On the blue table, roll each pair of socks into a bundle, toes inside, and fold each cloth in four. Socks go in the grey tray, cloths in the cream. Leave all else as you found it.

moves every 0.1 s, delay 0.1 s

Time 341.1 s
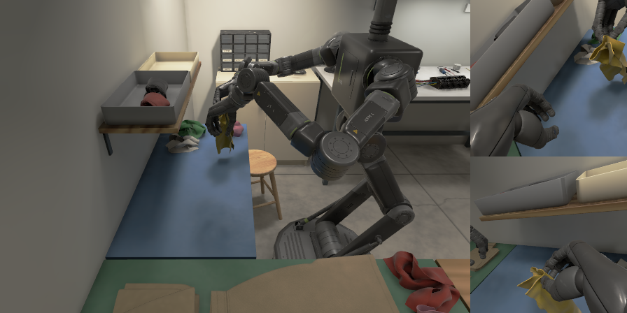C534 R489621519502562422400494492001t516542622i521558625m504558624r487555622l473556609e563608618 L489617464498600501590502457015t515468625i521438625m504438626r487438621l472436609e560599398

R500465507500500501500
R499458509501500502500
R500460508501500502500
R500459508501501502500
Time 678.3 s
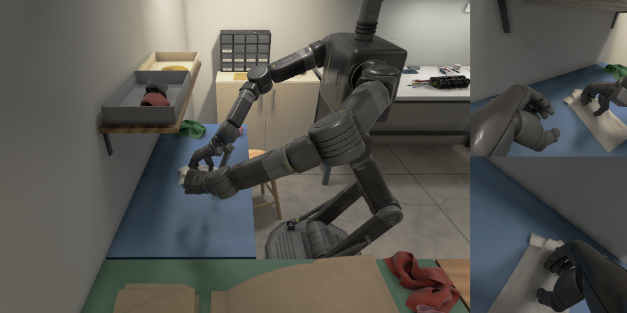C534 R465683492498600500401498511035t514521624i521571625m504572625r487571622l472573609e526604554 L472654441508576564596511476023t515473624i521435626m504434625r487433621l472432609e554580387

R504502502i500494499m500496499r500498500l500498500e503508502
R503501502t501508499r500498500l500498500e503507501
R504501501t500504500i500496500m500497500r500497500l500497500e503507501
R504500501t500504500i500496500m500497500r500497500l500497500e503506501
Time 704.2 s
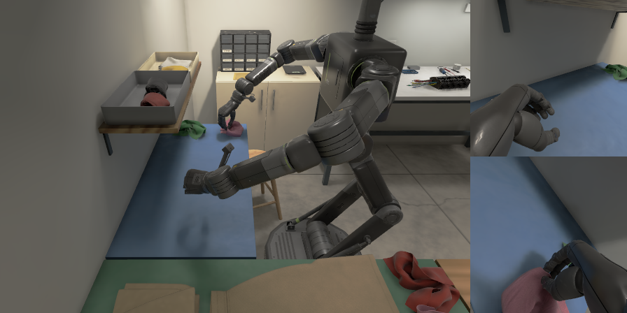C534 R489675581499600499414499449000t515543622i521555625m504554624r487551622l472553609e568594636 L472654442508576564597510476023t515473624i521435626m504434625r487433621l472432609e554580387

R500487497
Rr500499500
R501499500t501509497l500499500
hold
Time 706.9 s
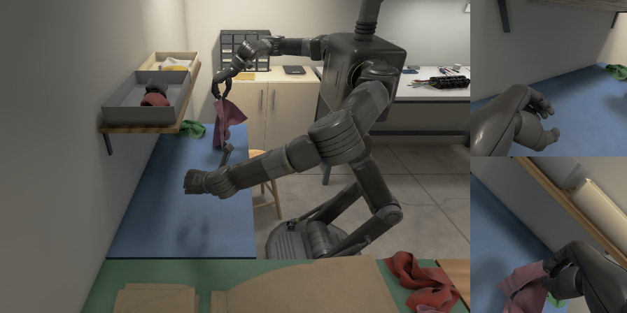C534 R484621548493600498402492480000t516543623i522556625m505553624r487550622l472552609e549585626 L472654442508576564597510476023t515473624i521435626m504434625r487433621l472432609e554580387

R502481468500505501500
R502482469500505501500
R502482469500505501500
R501482469500505501500
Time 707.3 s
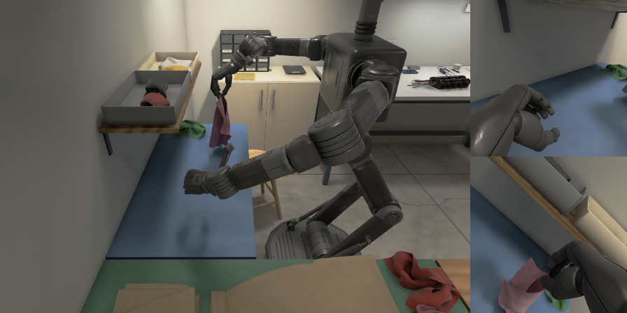C534 R484613534491600499401491487000t516543623i522556625m505553624r487550622l472552609e537583615 L472654441508576564597510476023t515473624i521435626m504434625r487433621l472432609e554580387

R501481469500505501500
R502483472500504501500e482488469
R502489483e490490482
R501496495500501500500
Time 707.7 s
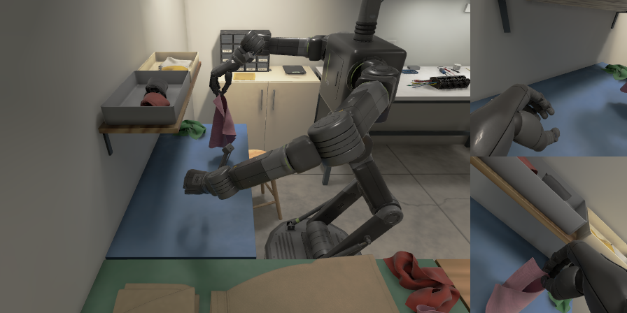C534 R485606521490599500401490494000t516543623i522556625m505553624r487550622l472552609e528578601 L472654441508576564597510476023t515473624i521435626m504434625r487433621l472432609e554580387

hold
R502500503499500500500
hold
R501499501
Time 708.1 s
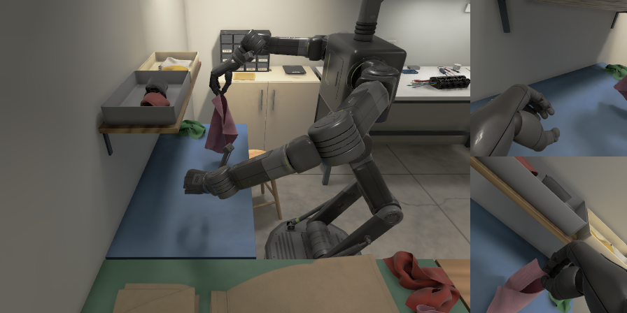C534 R485606521490600499401490494000t516543623i522556625m505553624r487550622l472552609e528578600 L472654441508576564597510476023t515473624i521435626m504434625r487433621l472432609e554580387

hold
hold
hold
hold
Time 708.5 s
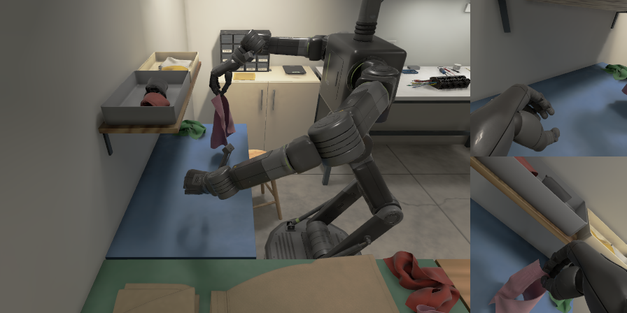C534 R485606521490600499401490494000t516543623i522556625m505553624r487550622l472552609e528578600 L472654441508576564597510476023t515473624i521435626m504434625r487433621l472432609e554580387

R501499502
hold
hold
hold
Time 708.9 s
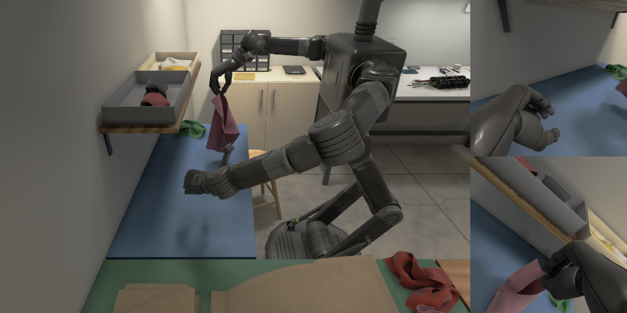C534 R485606521490600499401490494000t516543623i522556625m505553624r487550622l472552609e528578600 L472654441508576564597510476023t515473624i521435626m504434625r487433621l472432609e554580387

hold
hold
hold
hold
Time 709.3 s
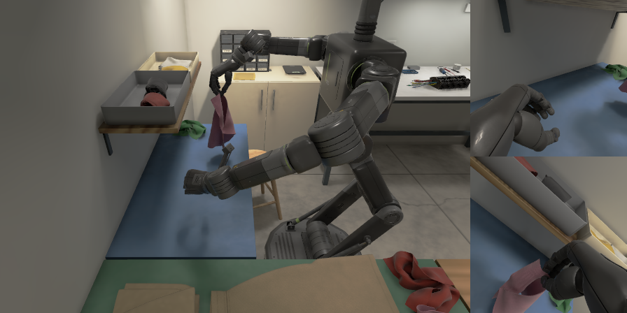C534 R485606521490600499401490494000t516543623i522556625m505553624r487550622l472552609e528578600 L472654441508576564597510476023t515473624i521435626m504434625r487433621l472432609e554580387

hold
hold
hold
hold
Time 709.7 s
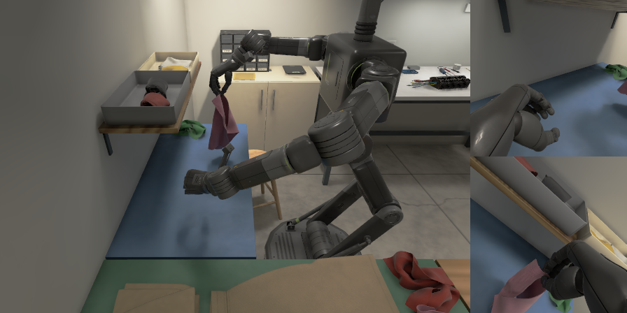C534 R485606521490600499401490494000t516543623i522556625m505553624r487550622l472552609e528578600 L472654441508576564597510476023t515473624i521435626m504434625r487433621l472432609e554580387

hold
hold
hold
hold
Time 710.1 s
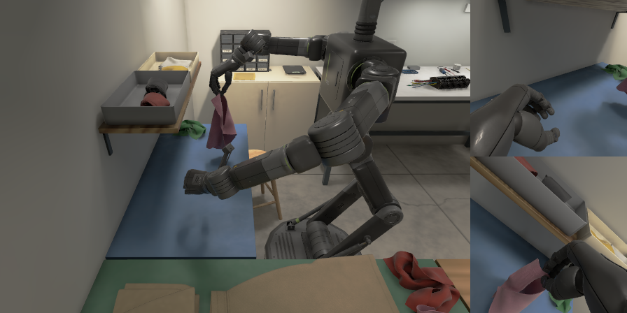C534 R485606521490600499401490494000t516543623i522556625m505553624r487550622l472552609e528578600 L472654441508576564597510476023t515473624i521435626m504434625r487433621l472432609e554580387

hold
hold
hold
hold
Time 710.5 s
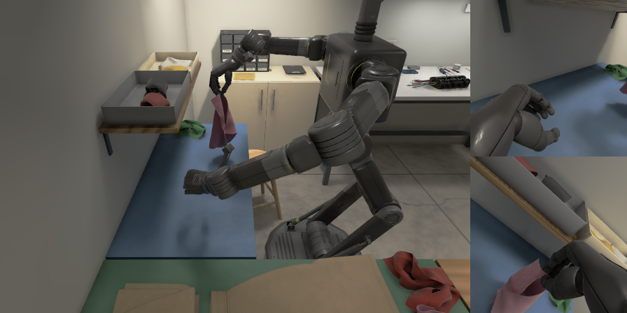C534 R485606521490600499401490494000t516543623i522556625m505553624r487550622l472552609e528578600 L472654441508576564597510476023t515473624i521435626m504434625r487433621l472432609e554580387

hold
hold
hold
hold
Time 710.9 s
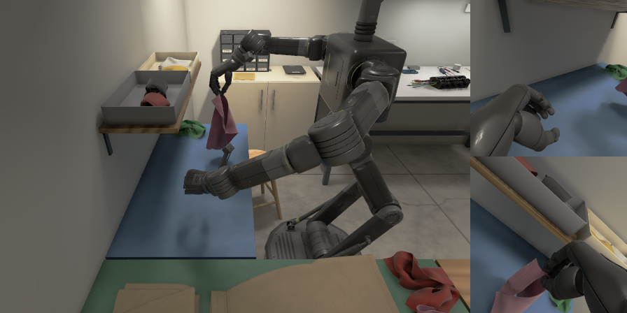C534 R485606521490600499401490494000t516543623i522556625m505553624r487550622l472552609e528578600 L472654441508576564597510476023t515473624i521435626m504434625r487433621l472432609e554580387

hold
hold
hold
hold
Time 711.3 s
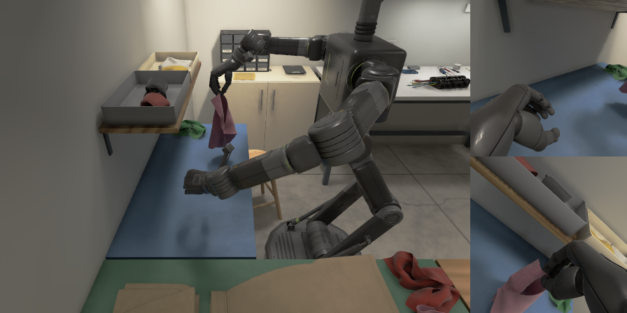C534 R485606521490600499401490494000t516543623i522556625m505553624r487550622l472552609e528578600 L472654441508576564597510476023t515473624i521435626m504434625r487433621l472432609e554580387

hold
hold
hold
hold
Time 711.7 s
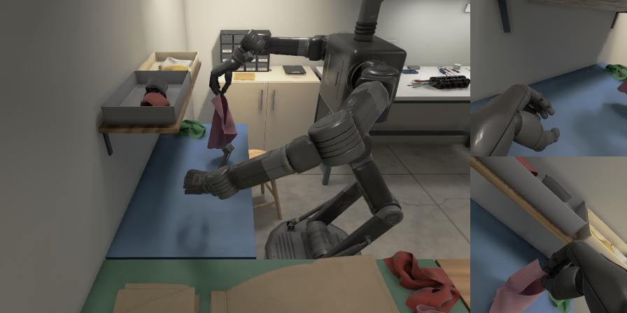C534 R485606521490600499401490494000t516543623i522556625m505553624r487550622l472552609e528578600 L472654441508576564597510476023t515473624i521435626m504434625r487433621l472432609e554580387

hold
hold
hold
hold
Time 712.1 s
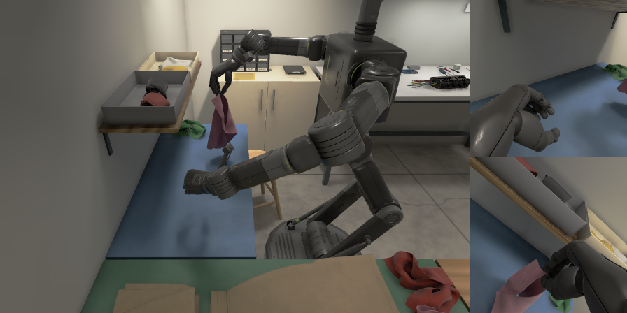C534 R485606521490600499401490494000t516543623i522556625m505553624r487550622l472552609e528578600 L472654441508576564597510476023t515473624i521435626m504434625r487433621l472432609e554580387

hold
hold
hold
hold
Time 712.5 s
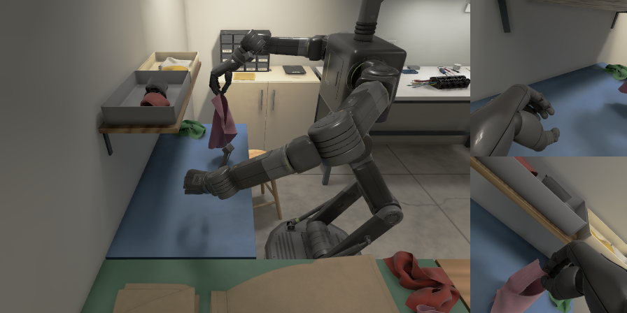C534 R485606521490600499401490494000t516543623i522556625m505553624r487550622l472552609e528578600 L472654441508576564597510476023t515473624i521435626m504434625r487433621l472432609e554580387

hold
hold
hold
hold
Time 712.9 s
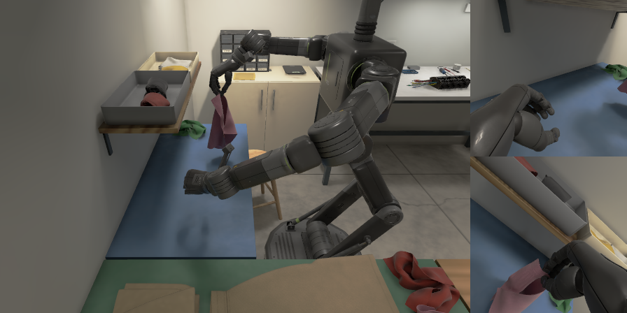C534 R485606521490600499401490494000t516543623i522556625m505553624r487550622l472552609e528578600 L472654441508576564597510476023t515473624i521435626m504434625r487433621l472432609e554580387

hold
hold
hold
hold
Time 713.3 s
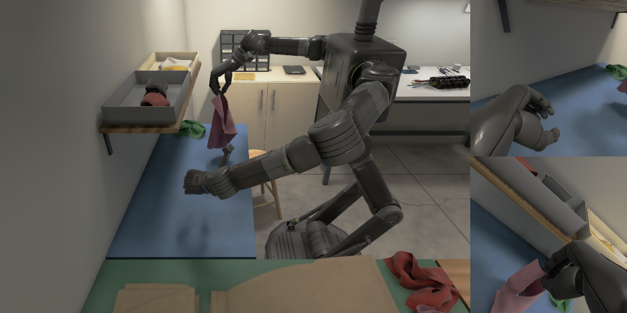C534 R485606521490600499401490494000t516543623i522556625m505553624r487550622l472552609e528578600 L472654441508576564597510476023t515473624i521435626m504434625r487433621l472432609e554580387

hold
hold
R501497501500505500500 L504499511504498499500
R501495501500509500500 L508499521507495499500
R501495501500511500500 L510500525508494499500
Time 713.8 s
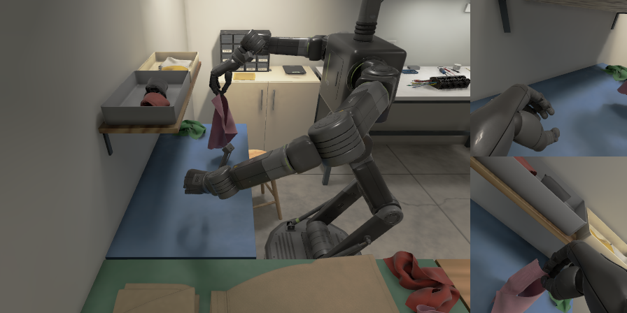C534 R485606521490600499401490497000t516543623i522556625m505553624r487550622l472552609e527577599 L472654443508574566597510477023t515473624i521435626m504434625r487433621l472432609e555581387

R501495501500511500500 L510500525509494498500i500499500
R501495501500511500500 L510500525509494498500
R501495501500511500500e496488490 L510500526509494499500
R501495501500511500500e497481491 L510500526509494499500
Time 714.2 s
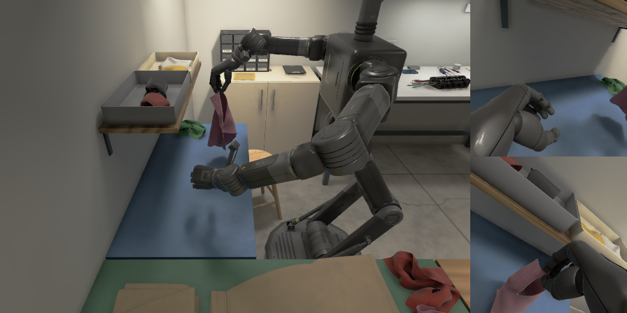C534 R485604521490600501401490511000t516543623i522556625m505553624r487550622l472552609e525576594 L475654453504566575599510486024t515473624i521434626m504434625r487433621l472432609e558586385

R501495501501511500500e497481491 L509499525509494499500
R502495501501511500500e497481489 L509499525509494498500
R502496500500511500500e498480489 L510501526509494498500l500499500
R501494500500511501500e499479490 L510499526509494499500
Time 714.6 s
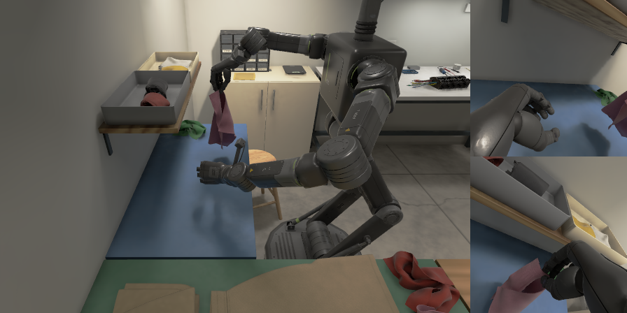C534 R485603521491600503405490529000t516543623i522556625m505553624r487550622l472552609e524568590 L479654465497554584600508498024t515473624i521434626m504434625r487433621l472432609e562596385

R501495501500511500500e499482489 L511501526509494499500
R501494501500511500500e500481490 L510499526509494499500
R501495501500511500500e501479489 L509499525509494498500
R501496501500511500500e501482489 L509501526509494498500
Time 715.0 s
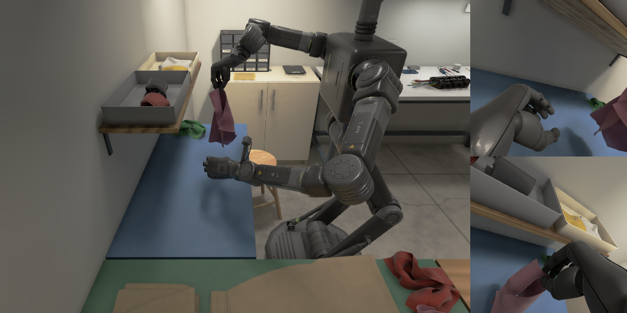C534 R485601521491599504411490545000t516543623i522556625m505553624r487550622l472552609e524560586 L483654476491543590600506507024t515473624i521434626m504434625r487433621l472431609e568610388

R501495501500511500500e501484489 L509500526509493499500t500501500r500499500
R501495501500511500500e502482488 L510500526509493499500
R501495501500510500500e503482489 L509500523508494499500
R501496501500506500500e502489493 L506499515505497499500
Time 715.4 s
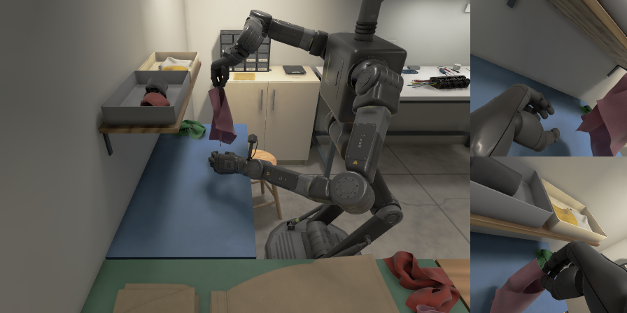C534 R485599521492599506419490557000t516543623i522556625m505553624r487550622l472552609e524552581 L486654486484532593599502516024t515473624i521434626m504434625r487433622l472431609e577628397

L502499506
hold
hold
hold
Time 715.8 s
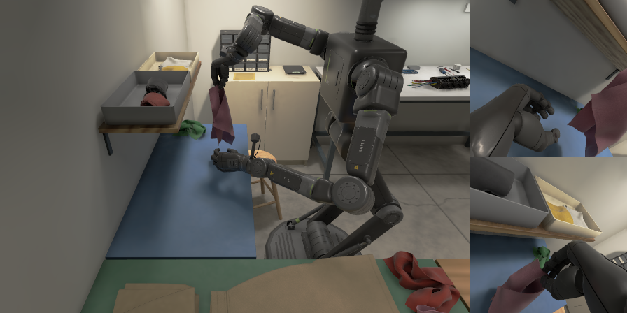C534 R485599521492599507423490563000t516543623i522556625m505553624r487550622l472552609e525549579 L488654491481527594598500520025t515473624i521434626m504434625r487432622l472431609e580633400

hold
L502498501
hold
hold
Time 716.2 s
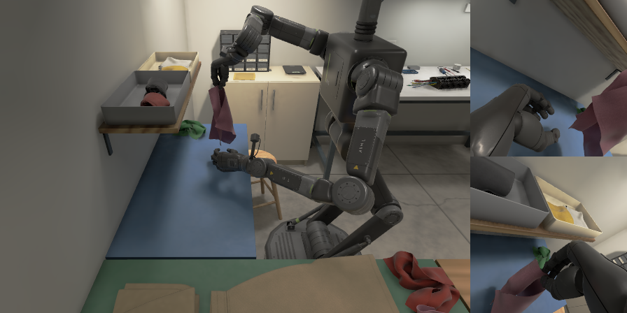C534 R485599521492599507423490563000t516543623i522556625m505553624r487550622l472552609e525549579 L488654491481527594598500520025t515473624i521434626m504434625r487432622l472431609e580633400

hold
hold
hold
hold
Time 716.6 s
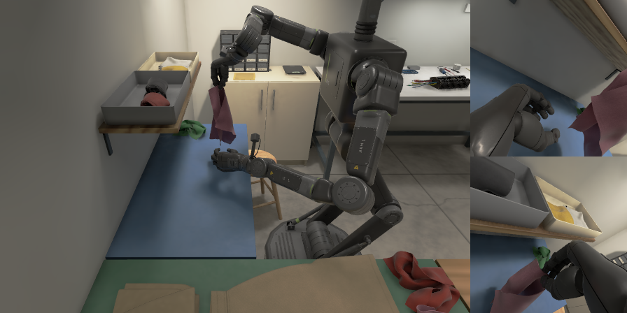C534 R484599521492599507423490563000t516543623i522556625m505553624r487550622l472552609e525549579 L488654491481527594598500520025t515473624i521434626m504434625r487432622l472431609e580633400

hold
hold
hold
hold
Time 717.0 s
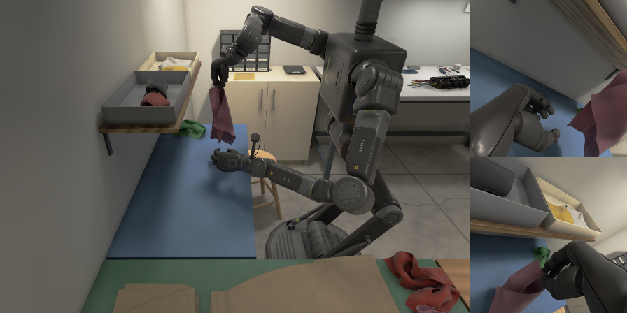C534 R485599521492599507423490563000t516543623i522556625m505553624r487550622l472552609e525549579 L488654491481527594598500520025t515473624i521434626m504434625r487432622l472431609e580633400

hold
hold
hold
hold
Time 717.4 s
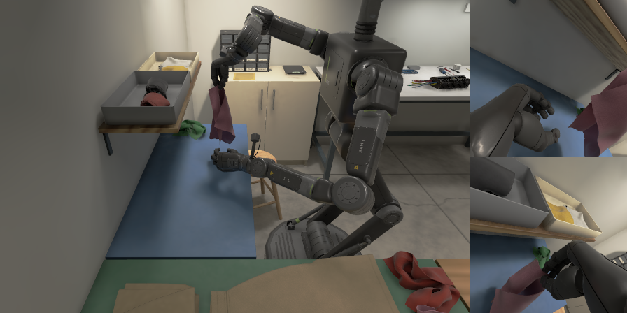C534 R484599521492599507423490563000t516543623i522556625m505553624r487550622l472552609e525549579 L488654491481527594598500520025t515473624i521434626m504434625r487432622l472431609e580633400

hold
hold
L501499503
L498499512500502500500
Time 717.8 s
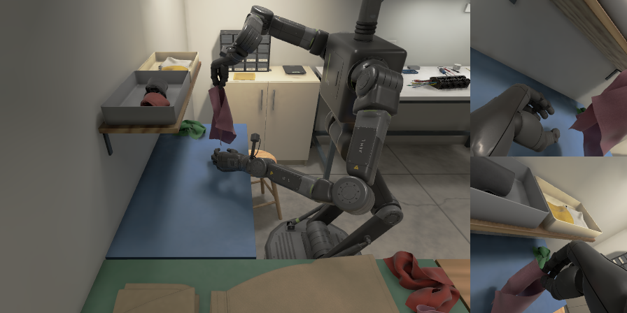C534 R484599521492599507423490563000t516543623i522556625m505553624r487550622l472552609e525549579 L488654491481527594598500520025t515473624i521434626m504434625r487432622l472431609e580633400

L495500521500505500500
L493500526500507500500
L493500526500506500500
L496500522500504500500
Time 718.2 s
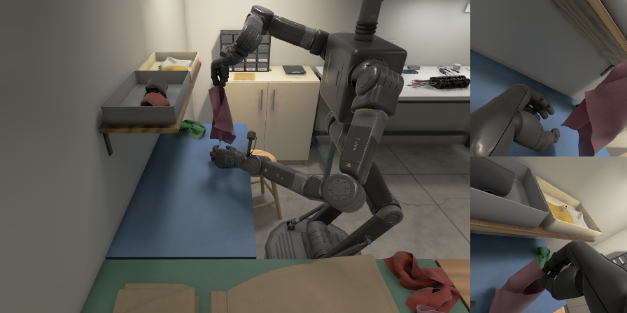C534 R485599521492599507423490563000t516543623i522556625m505553624r487550622l472552609e525549579 L486654497485527595599500515025t515473624i521434626m504434625r487432622l472431609e573632403

L499500517
L501500515
L501500515
L500501515
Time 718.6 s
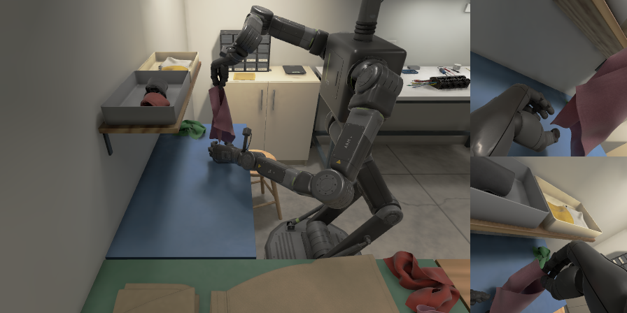C534 R485599521492599507423490563000t516543623i522556625m505553624r487550622l472552609e525549579 L485655507490526596599500510025t515473624i521434626m504434625r487432622l472431609e568633408

L499501514
L500500509
hold
hold
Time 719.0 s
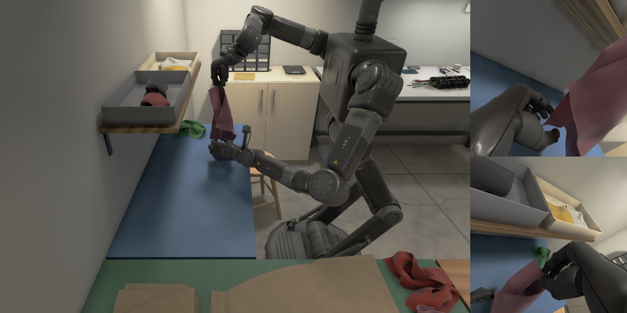C534 R484599521492600506423490563000t516543623i522556625m505553624r487550622l472552609e525549579 L484655512490527596599500510025t515473624i521434626m504434625r487432622l472431609e567635412

Lt500498500i500502500m500502500r500502500l500502500
Lt500495499i500503499m500501500
Lt500498500i500503500m500502500
Lt500498500i500502500r500503500l500503500
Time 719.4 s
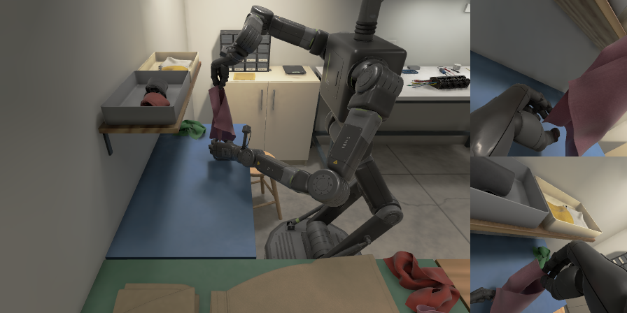C534 R485599521492599507423490563000t516543623i522556625m505553624r487550622l472552609e525549579 L484655512490527596599500510022t515472624i521435626m504435625r487434622l472432609e567635412

Lt501494499i500504499m500502499l500502500
Lt501500500i500501500m500501500
Lt500496499i500503499m500502499r500503500l500502500
Lt499501501i500500501m500501501r500502500l500502500
